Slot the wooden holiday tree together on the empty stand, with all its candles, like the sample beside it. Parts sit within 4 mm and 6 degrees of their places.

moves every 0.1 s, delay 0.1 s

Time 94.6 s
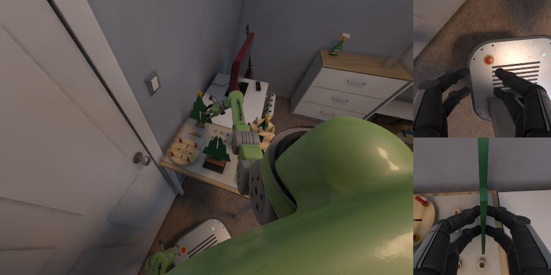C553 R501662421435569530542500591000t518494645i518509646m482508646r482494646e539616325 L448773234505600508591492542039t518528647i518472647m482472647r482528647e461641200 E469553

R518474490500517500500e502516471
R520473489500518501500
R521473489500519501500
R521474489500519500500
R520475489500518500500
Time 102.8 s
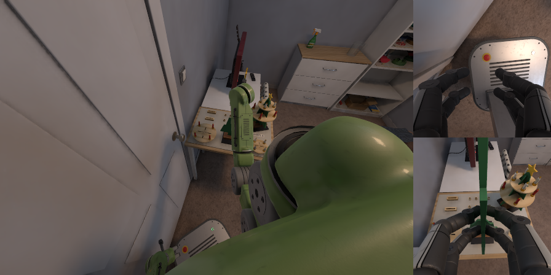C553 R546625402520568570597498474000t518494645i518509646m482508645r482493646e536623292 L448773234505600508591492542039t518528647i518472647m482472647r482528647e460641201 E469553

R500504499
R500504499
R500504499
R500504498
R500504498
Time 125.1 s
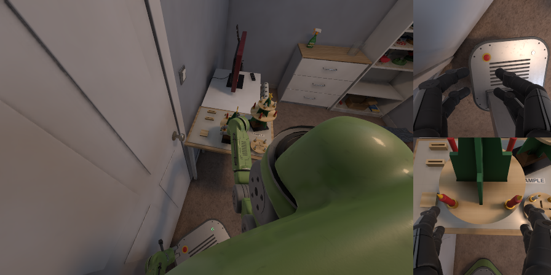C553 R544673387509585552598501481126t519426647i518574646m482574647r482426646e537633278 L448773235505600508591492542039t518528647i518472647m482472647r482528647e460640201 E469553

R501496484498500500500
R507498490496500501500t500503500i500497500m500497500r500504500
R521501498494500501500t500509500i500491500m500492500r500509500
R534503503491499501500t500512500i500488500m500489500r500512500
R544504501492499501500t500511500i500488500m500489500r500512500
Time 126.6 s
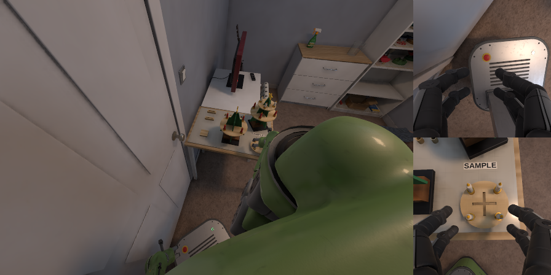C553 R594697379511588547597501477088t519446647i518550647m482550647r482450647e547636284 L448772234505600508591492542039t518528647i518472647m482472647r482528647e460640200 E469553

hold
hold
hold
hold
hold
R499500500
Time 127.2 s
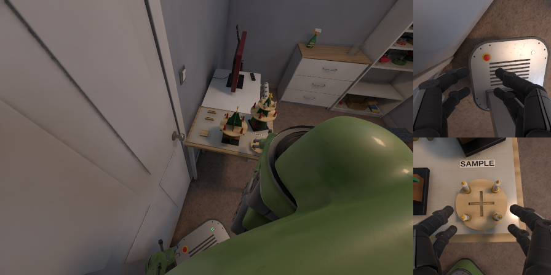C553 R595698379511587547597500476089t519447647i518552647m482552647r482448647e548636284 L448772234505600508591492542039t518528647i518472647m482472647r482528647e460640201 E469553

R499500501
hold
hold
hold
R499507499
R499514498
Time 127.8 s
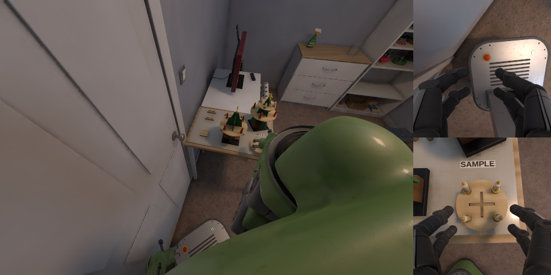C553 R595698379512587547597500476089t519447647i518552647m482552647r482448647e548637284 L448772235505600508591492542039t518528647i518472647m482472647r482528647e460640201 E469553

R499518498
R500518499
R500515500
R500513499
R499510499
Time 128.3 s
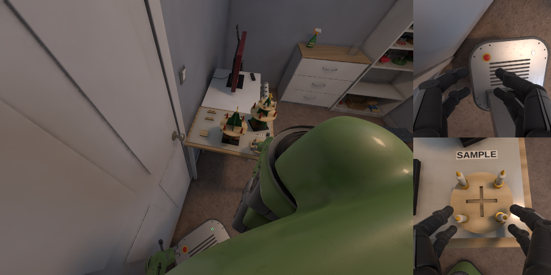C553 R595708379511587547597500476089t519447647i518552647m482552647r482448647e548638285 L448772234505600508591492542039t518528647i518472647m482472647r482528647e460640201 E469553

R499507499
hold
hold
hold
Rt500507500i500495500m500496500r500505500
Rt500513500i500489500m500490500r500511500
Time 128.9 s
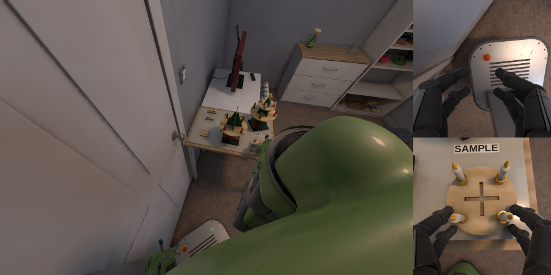C553 R594711379511587547597500476088t519448647i518552647m482552647r482448647e548638285 L448772235505600508591492542039t518528647i518472647m482472647r482528647e460640201 E469553

Ri500488500m500489500r500512500
Ri500488500m500489500r500512500
Rt500494500i500499500m500500499r500501500
Rt500497500i500495500m500495500r500506500
R500498500i500497500r500505500
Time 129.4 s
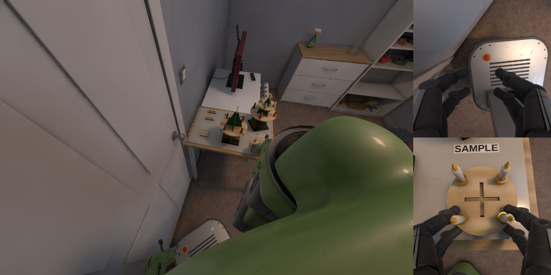C553 R594711379511587547597500476071t519455647i518542647m482544647r482457647e548638285 L448772235505600508591492542039t518528647i518472647m482472647r482528647e460640201 E469553

R500494500t500504499i500492499m500492499r500509499
R500491499m500494499r500507499
R500491499
R500490500i500496500
R499490500i500498500m500494500
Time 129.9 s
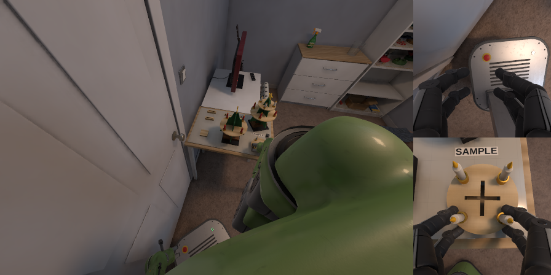C553 R595707379512587547597500476066t519455646i518538646m482541646r482461646e548638285 L448772234505600508591492542039t518528647i518472647m482472647r482528647e460640201 E469553

R499493499
R499496499
hold
hold
hold
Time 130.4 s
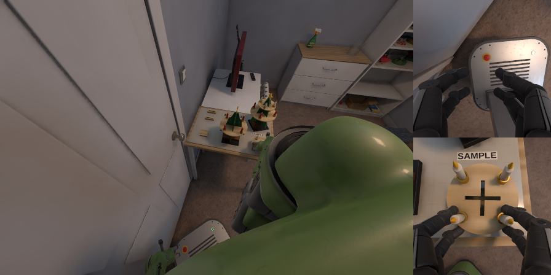C553 R594705379511587547597500476066t519455646i518538646m482541647r482461646e548637284 L448772234505600508591492542039t518528647i518472647m482472647r482528647e460640201 E469553

R500491499
R499482500
R496474502
R492468504500499500500
R489462506499499501500
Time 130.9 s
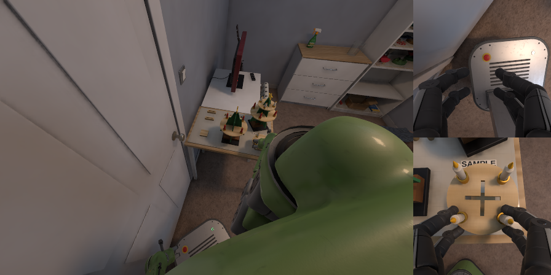C553 R592693381511587547597500477066t519455646i518538646m482541647r482461646e547636284 L448772235505600508591492542039t518528647i518472647m482472647r482528647e460640201 E469553

R487458507e500494506 Le500500501
R487457508499500500500
R487457509499499500500
R487456508498499501500
R486457508
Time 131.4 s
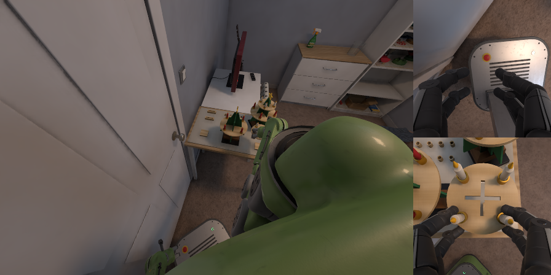C553 R586672385510589545597500478066t519455646i518538646m482541647r482461646e547630288 L448772234505600508591492542039t518528647i518472647m482472647r482528647e460640201 E469553

R485458508
R483458509499500500500
R483458509
R482458509499499501500
R481460509e500484519 Le500500501
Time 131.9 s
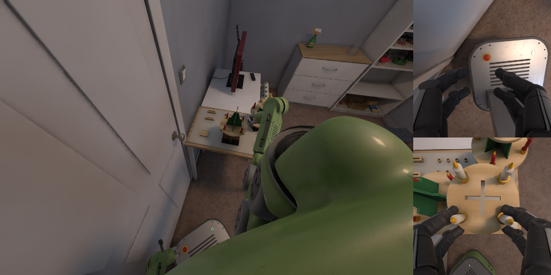C553 R577649390510589544598500478066t519455646i518538646m482541647r482461646e547622295 L448772234505600508591492542039t518528647i518472647m482472647r482528647e460640201 E469553

R479461510499500500500
R477464512499500500500
R475470512
R471478511499499501500
R468485511498499501500
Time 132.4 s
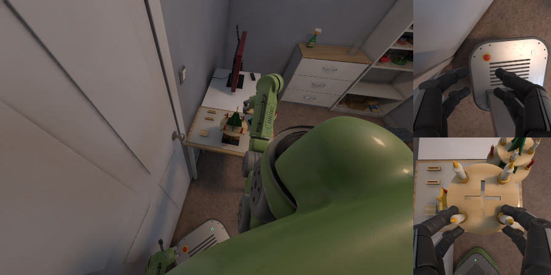C553 R564632396509590542598500479066t519455646i518538646m482541647r482461646e545613304 L448772234505600508591492542039t518528647i518472647m482472647r482528647e460640201 E469553

R465491510
R465498509500498500500
R471504507500498500500
R480507504
R489509501
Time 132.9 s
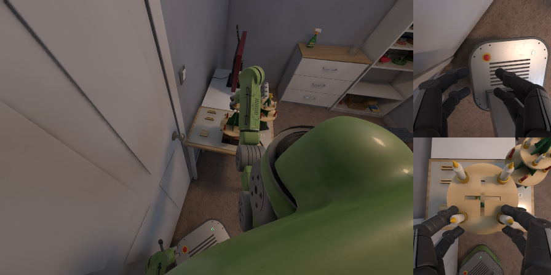C553 R548632401508591540598500480066t519455646i518538646m482541647r482461646e539611308 L448772234505600508591492542039t518528647i518472647m482472647r482528647e460640201 E469553

R496509499
R500506498
hold
R500499499
hold
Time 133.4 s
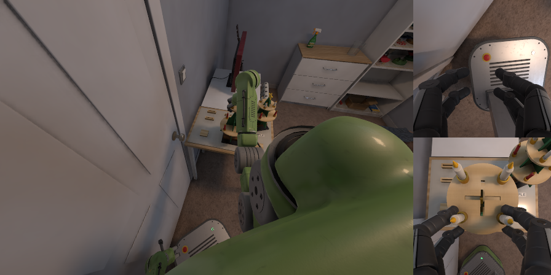C553 R547635402508591541598500480066t519455646i518538646m482541647r482461646e539612307 L448772234505600508591492542039t518528647i518472647m482472647r482528647e460640201 E469553

hold
R500500498
R500502498
R499503498
R499503499
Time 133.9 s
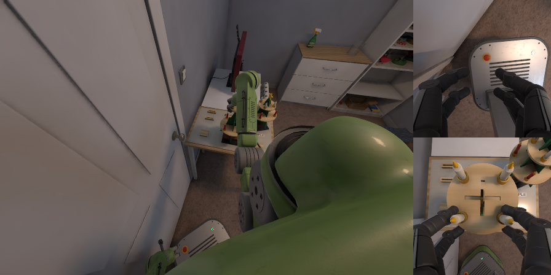C553 R546636401508591541598500480066t519455646i518538646m482541647r482461646e539613307 L448772234505600508591492542039t518528647i518472647m482472647r482528647e460640201 E469553

R500502499
R500501498
R500500498
hold
hold
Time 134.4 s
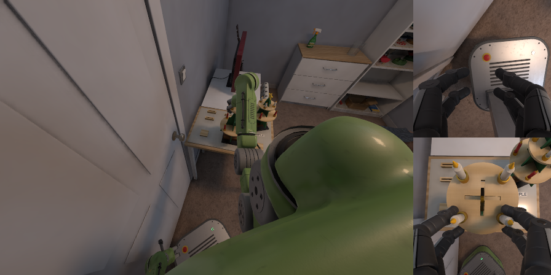C553 R547637401508591541598500480067t519455646i518538646m482541647r482461646e539613306 L448772234505600508591492542039t518528647i518472647m482472647r482528647e460640201 E469553

hold
hold
R500499498
hold
R500499498
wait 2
R500497498
R500495498
R500495499
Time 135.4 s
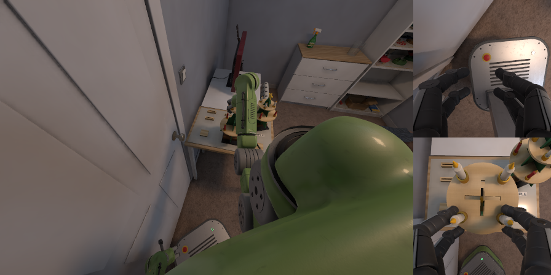C553 R547637401508591541598500481067t519455646i518538646m482541647r482461646e539613306 L448772234505600508591492542039t518528647i518472647m482472647r482528647e460640201 E469553

R500495499
hold
R500498498500500500500
hold
hold
R500500499
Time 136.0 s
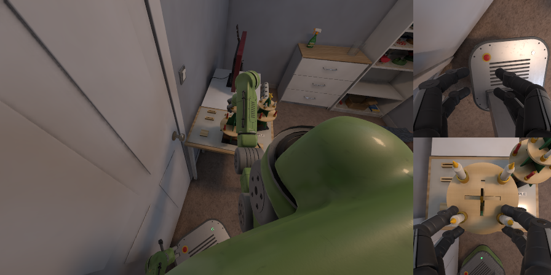C553 R547636401508591540598500481067t519455646i518538646m482541647r482461646e539612306 L448772234505600508591492542039t518528647i518472647m482472647r482528647e460640201 E469553

R499501500
R499502499
R499502499
R500502499
R500501498
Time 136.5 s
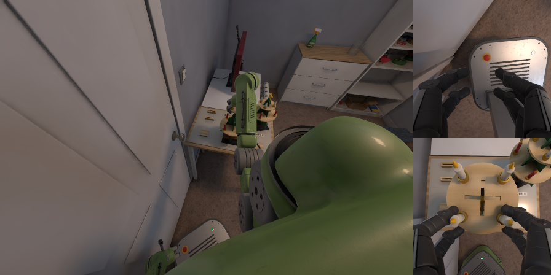C553 R546637401508591540598500480067t519455646i518538646m482541647r482461646e539613306 L448772234505600508591492542039t518528647i518472647m482472647r482528647e460640201 E469553

R500500498
hold
hold
R499499498
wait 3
R500499498
R500500498
hold
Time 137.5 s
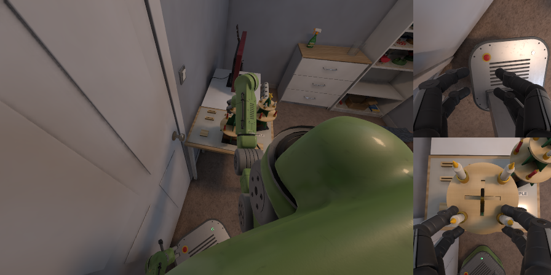C553 R546638401508591540598500481067t519455646i518538646m482541647r482461646e539613306 L448772234505600508591492542039t518528647i518472647m482472647r482528647e460640201 E469553

hold
hold
hold
R500500499498500500500
R500501499497499500500
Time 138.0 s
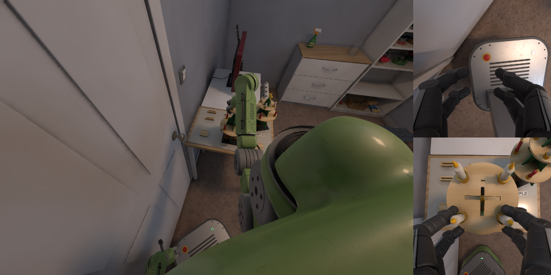C553 R546638401508592539598500481067t519455646i518538646m482541647r482461646e539613306 L448772234505600508591492542039t518528647i518472647m482472647r482528647e460640201 E469553

R500505499498499500500
R500510499499500500500
R500514499
R499515498
R500512498
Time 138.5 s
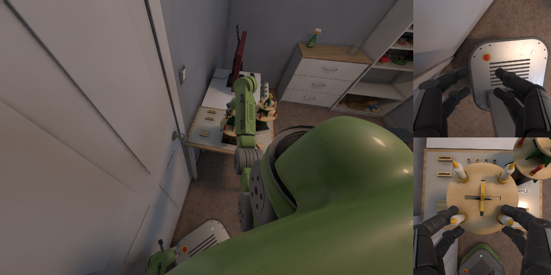C553 R546645401508593537598500481067t519455646i518538646m482541647r482461646e539615306 L448772234505600508591492542039t518528647i518472647m482472647r482528647e460640201 E469553

R500508498
R500504498
hold
R500499499
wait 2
R500499499
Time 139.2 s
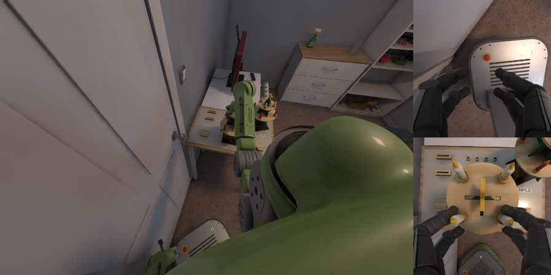C553 R546647401508593537598500481067t519455646i518538646m482541647r482461646e539616305 L448772234505600508591492542039t518528647i518472647m482472647r482528647e460640201 E469553

R500500500
R500501499
hold
R500501499
R500502499
hold
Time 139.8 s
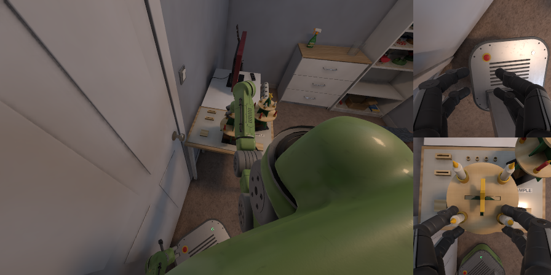C553 R546649401508593537598500481067t519455646i518538646m482541647r482461646e539616305 L448772234505600508591492542039t518528647i518472647m482472647r482528647e460640201 E469553

hold
hold
R499504498
R500510498
R500514499
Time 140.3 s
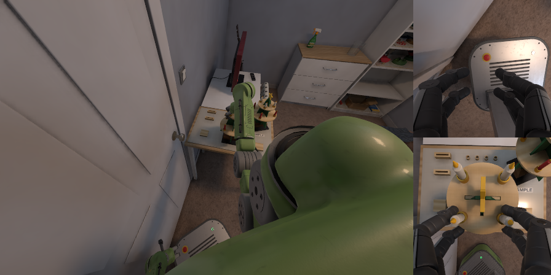C553 R546651401508593537598499481067t519455646i518538646m482541647r482461646e539617305 L448772234505600508591492542039t518528647i518472647m482472647r482528647e460640201 E469553

R500515499
R499516498
R499514498500500500500
R500511499
R500507499
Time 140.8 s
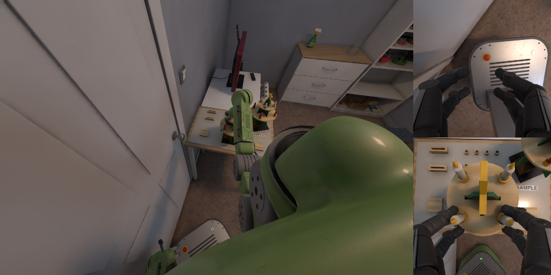C553 R546660401508593537598499481067t519455646i518538646m482541647r482461646e538620303 L448772234505600508591492542039t518528647i518472647m482472647r482528647e460640201 E469553

hold
R500500498
hold
hold
Ri501498500m500496499r501502500
R500498499t500501500i500499500m500499500r500501500
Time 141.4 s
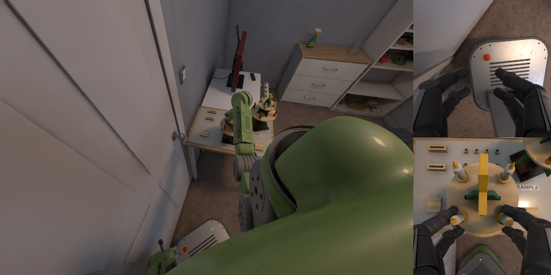C553 R546661401508593537598499481067t519455646i518538646m482541647r482461646e538621303 L448772234505600508591492542039t518528647i518472647m482472647r482528647e460640201 E469553

Rt500499500i500501500m500501500r500499500
Rt500498500i500502500m500501500r500499500
Rt500498500i500502500m500502500r500498500
R499497498t500497500i500503500m500503500r500497500
R499492496t500495500i500508500m500507500r500492500
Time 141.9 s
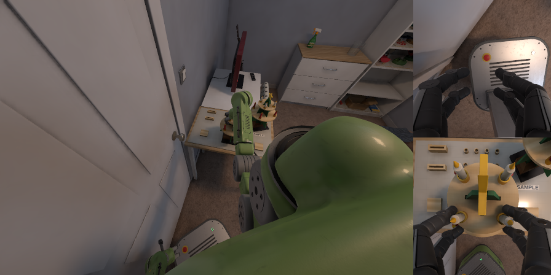C553 R546660401508593537598499481071t519453646i518540647m482544647r482459646e538621303 L448772234505600508591492542039t518528647i518472647m482472647r482528647e460640201 E469553

R499486493t500492500i500515500m500511500r500488500
R498485488t500495500i500512500m500508500
R496488483t500498500i500507500
R496491481m500501500
R497493480
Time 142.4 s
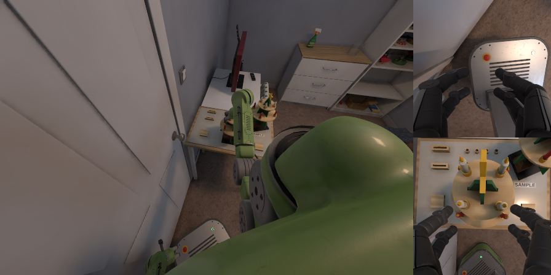C553 R545654394508593537598499481090t519447646i518553647m482553647r482448646e538620298 L448772234505600508591492542039t518528647i518472647m482472647r482528647e460640201 E469553

R497494480
R500496481
R509498485500499500500
R519500489
R531502491501498500500
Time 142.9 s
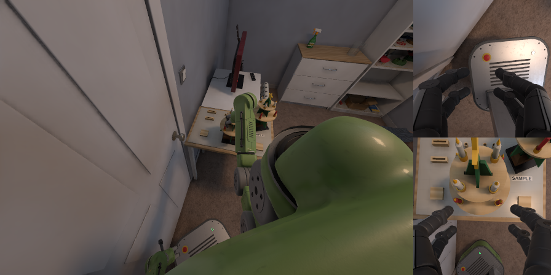C553 R548652386507592538598500482090t519447646i518553647m482553647r482448646e539621291 L448772235505600508591492542039t518528647i518472647m482472647r482528647e460640201 E469553

R540503490502497500500
R546504489503498500500
R547505489504498500500
R545507487505498499500
R541507485506498498500
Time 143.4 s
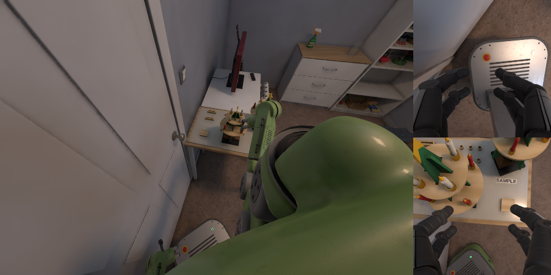C553 R572655380505590544599501487090t519447646i518553647m482553647r482447646e544625285 L448772235505600508591492542039t518528647i518472647m482472647r482528647e460640201 E469553

R531506486506499499500
R521504490505500499500
R510502495
hold
hold
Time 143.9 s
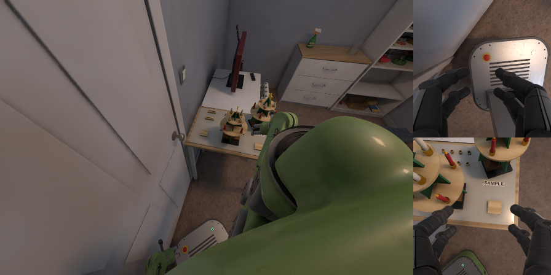C553 R582657377505587550599501488090t519447646i518553647m482553647r482447646e544627281 L448772235505600508591492542039t518528647i518472647m482472647r482528647e460640201 E469553

hold
hold
hold
hold
hold
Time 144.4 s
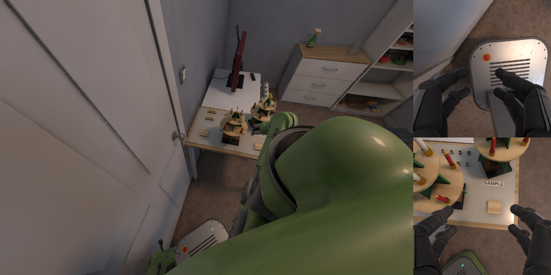C553 R582657377506587550599500488090t519447646i518553647m482553647r482447646e544627281 L448772235505600508591492542039t518528647i518472647m482472647r482528647e460640201 E469553

hold
hold
hold
hold
hold
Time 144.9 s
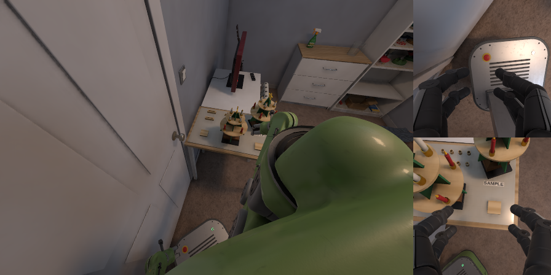C553 R582657377506587550599500488090t519447646i518553647m482553647r482447646e544627281 L448772235505600508591492542039t518528647i518472647m482472647r482528647e460640201 E469553

done
